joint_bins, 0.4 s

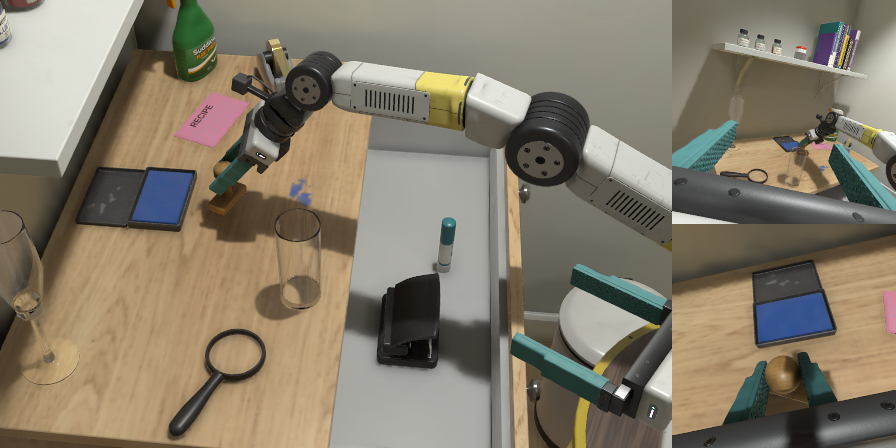R joints -8 61 -8 35 12 49 157, 942 -48 269, 58 23 -78, 36 -93 0, 34. L joints 22 -51 -22 137 64 50 86, 340 264 584, 97 -24 -7, -24 -97 -5, 110. Camera 290 882 1312, 30 -63 -72, -91 -42 -1

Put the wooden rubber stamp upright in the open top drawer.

127 98 130 184 130 102 119 57 128 128 128 128 128 128 128 255
